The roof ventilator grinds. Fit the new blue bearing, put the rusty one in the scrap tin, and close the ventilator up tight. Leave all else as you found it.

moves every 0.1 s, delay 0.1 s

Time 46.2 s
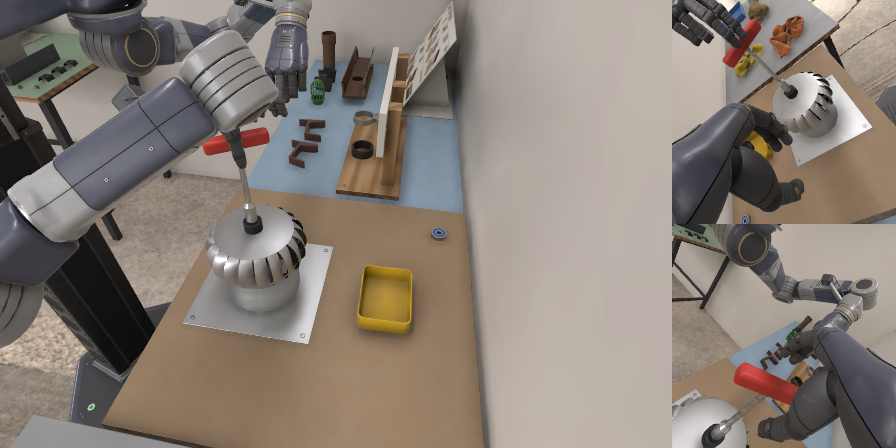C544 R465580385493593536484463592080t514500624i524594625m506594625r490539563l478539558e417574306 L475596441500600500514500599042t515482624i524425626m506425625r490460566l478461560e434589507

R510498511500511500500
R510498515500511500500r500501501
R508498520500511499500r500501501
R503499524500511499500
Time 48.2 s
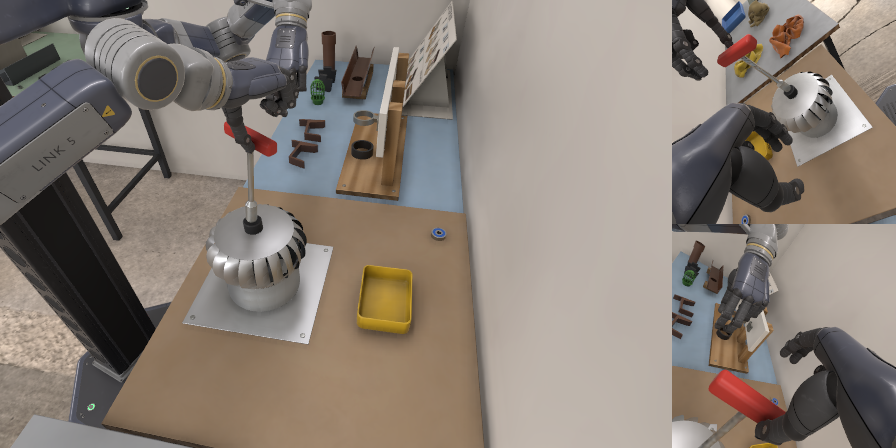C544 R477578392522593530556463574082t516498624i524594625m506594625r490540566l478539560e409560297 L475596441500600500514500599042t515482624i524425626m506425625r490460566l478461560e435589507

R491498524500511499500e504469511
R481499517500511499500e498468506
R474499508501511500500t500502501e492473500
R473499496501511500500t501502501e488480495
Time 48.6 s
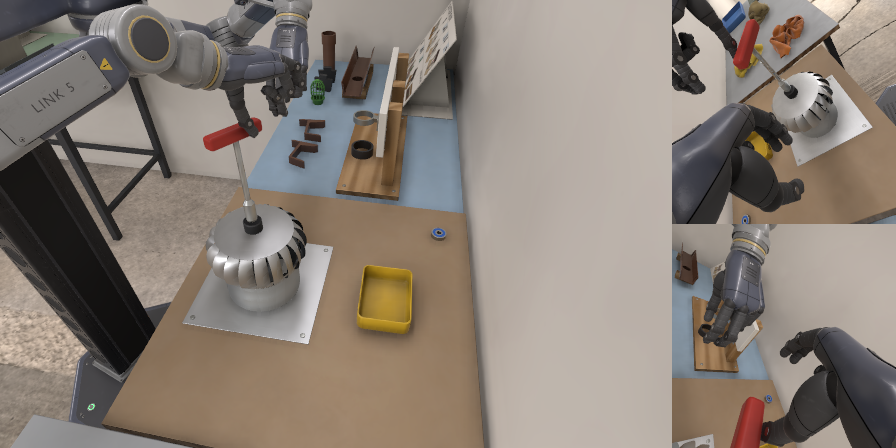C544 R473578401528593525567463564081t513498624i524594625m506594625r490540566l478539560e408547299 L475596441500600500514500599042t515482624i524425626m506425625r490460566l478461560e434589507

R475500485500511500500t502501501e485489489
R482500477500509500500e486505484
R490500472t502499500e485515481
R501499472t501498500
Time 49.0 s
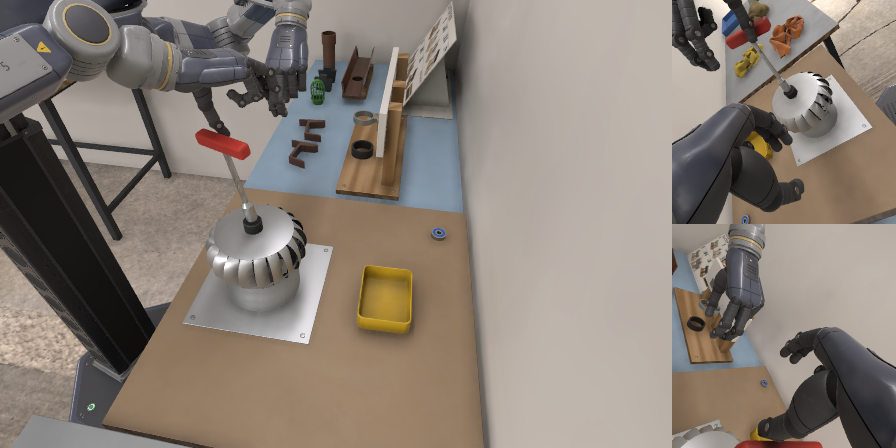C544 R465578394531593521575462554079t515501625i524594625m506594625r490540566l478539560e401547293 L474596441500600500514500599042t515482624i524425626m506425625r490460566l478461560e434589507

R512499475
R520499483
R525499492
R526499503t498499499e514502511
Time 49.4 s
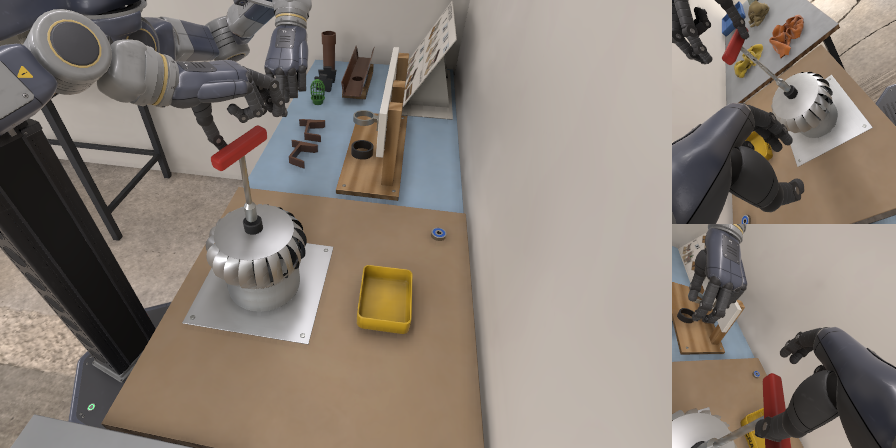C544 R471578385531593521576462554080t517499625i524594625m506594625r490540566l478539560e400551291 L474596441500600500514500599042t515482624i524425626m506425625r490460566l478461560e434589507

R523500514e519498517
R515500522t498501499e520498519
R504499527e518495520
R493499526t499502500e513493517
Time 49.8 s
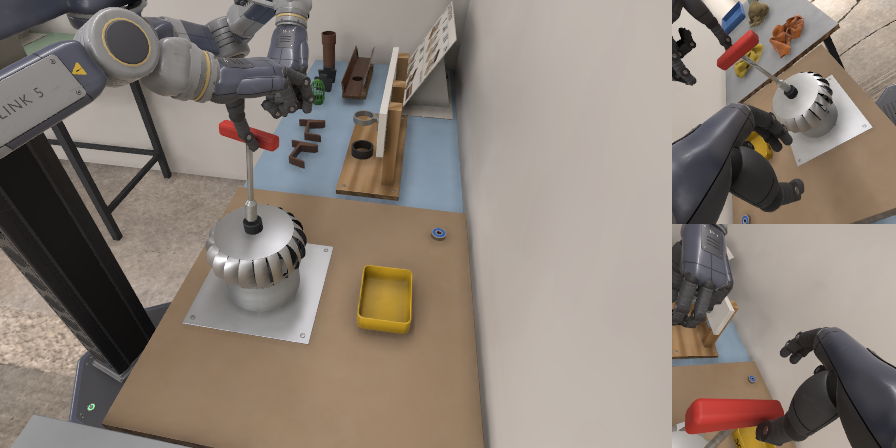C544 R480578391530593521576463554082t515498624i524594625m506594625r490540566l478539560e408550298 L475596441500600500514500599042t515482624i524425626m506425625r490460566l478461560e434589507

R482498522e507493511
R474499514e501494504
R471499504t501501501e494494496
R472499493t502501501
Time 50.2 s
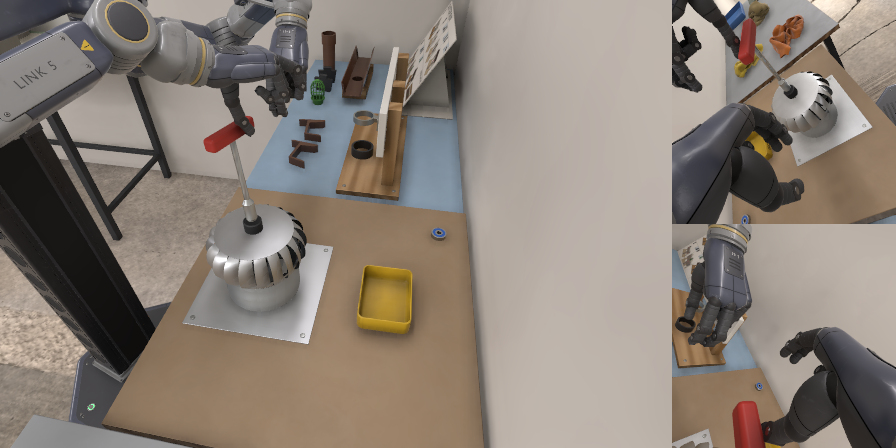C544 R474578399531593521576463554080t513499624i524594625m506594625r490540566l478539560e409547301 L475596441500600500514500599042t515482624i524425626m506425625r490460566l478461560e434589507

R476499483
R485500475t502499500
R496500471t502499500e480506480
R507500473t501498500e485507485
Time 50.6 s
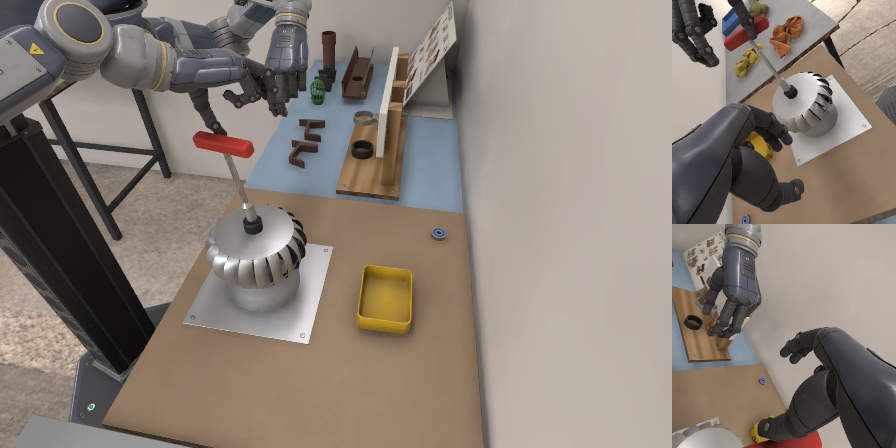C544 R464578392531593521576462554079t515501625i524594625m506594625r490540566l478539560e400548292 L474596441500600500514500599042t515482624i524425626m506425625r490460566l478461560e435589507

R517499479e493507492
R524499488e503505501
R527499498t498498499
R524500510
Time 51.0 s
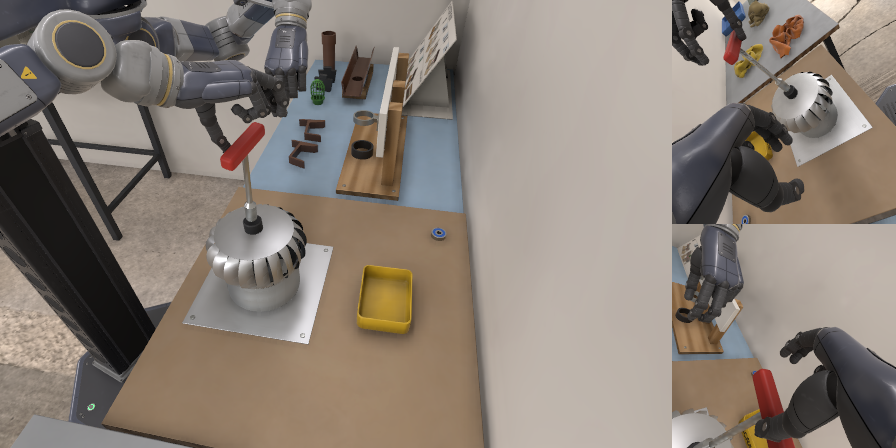C544 R473577384531593522576462554081t517499625i524594625m506594625r490540566l478539560e401550291 L474596441500600500514500599042t515482624i524425626m506425625r490460566l478461560e434589507

R518500519t497500499
R509499525
R498498527t498502500e514492517
R487498524t500503501
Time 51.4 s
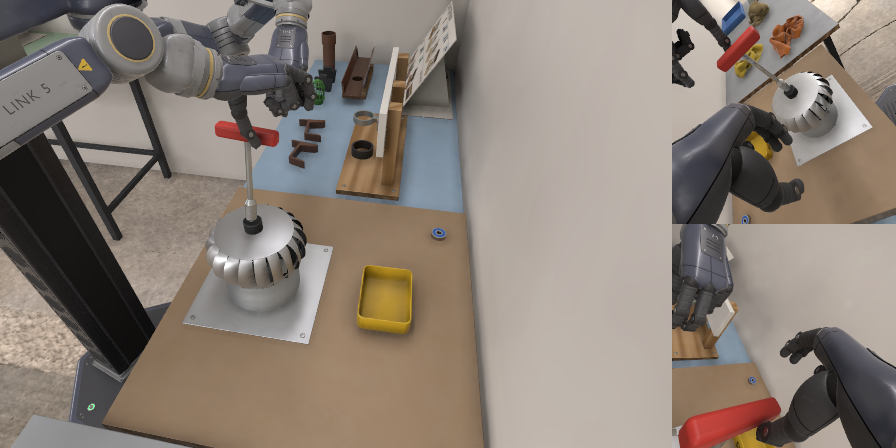C544 R480578393530593521576463554082t514497624i524594625m506594625r490540566l478539560e409549299 L475596441500600500514500599042t515482624i524425626m506425625r490460566l478461560e434589507

R477499519
R472499509
R470499498e490494491
R474500486t502500500e484496485
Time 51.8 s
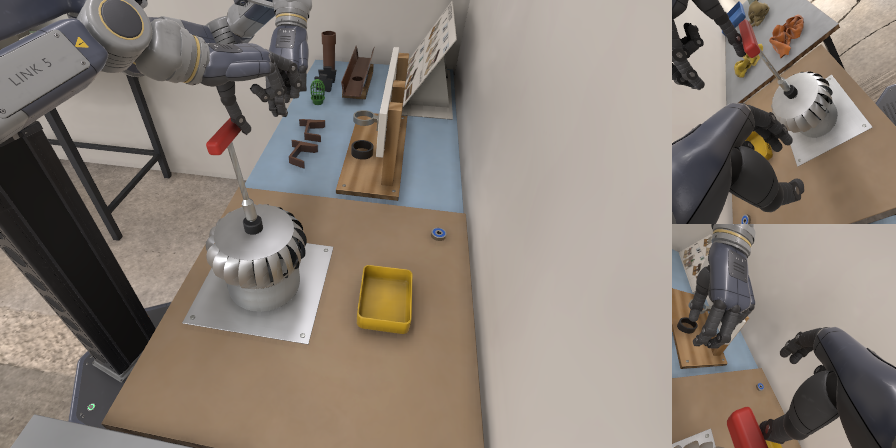C544 R471577400531593521575462554079t513501625i524594625m506594625r490540566l478539560e408546299 L475596441500600500514500599042t515482624i524425626m506425625r490460566l478461560e434589507

R481500478e480501479
R491499473t502499500
R502499472t501498500
R511500476
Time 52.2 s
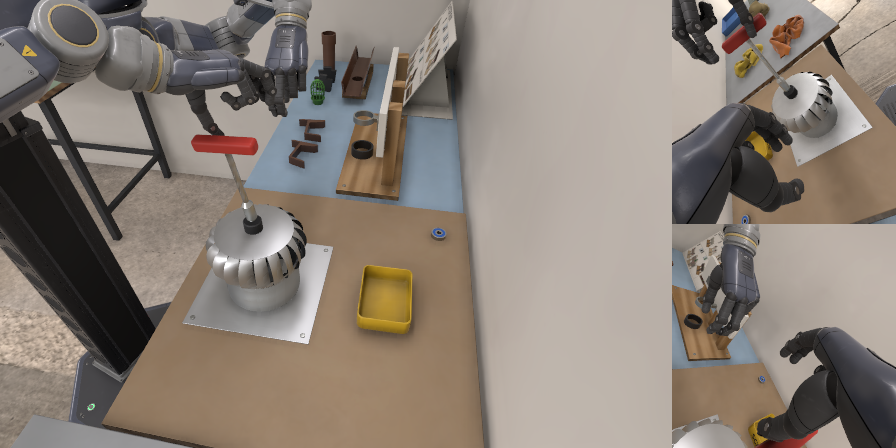C544 R465577390531593521576462554078t516501625i524594625m506594625r490540566l478539560e399548291 L474596441500600500514500599042t515482624i524425626m506425625r490460566l478461560e434589507

R516500484t500498500
R516499491
R514499496t498498499e504501503
R512499499
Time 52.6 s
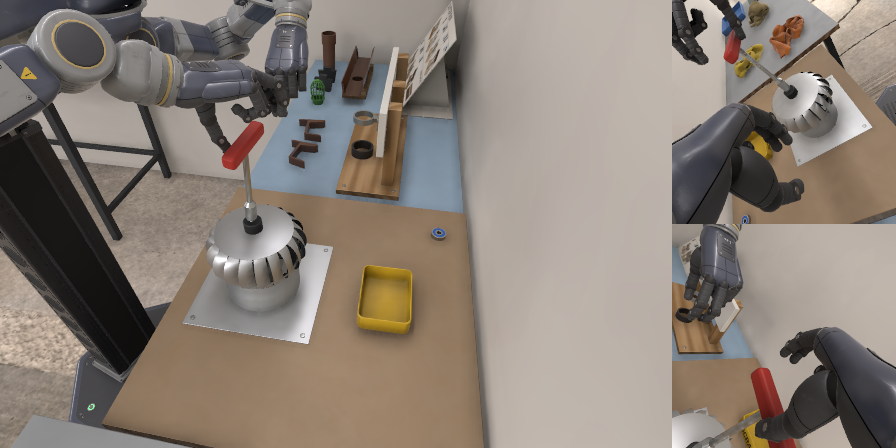C544 R471577384531593522576463554081t517499625i524594625m506594625r490540566l478539560e399550290 L475596441500600500514500599042t515482624i524425626m506425625r490460566l478461560e434589507

R509499501
R505500502t498501500
R503500502
Rt498502500
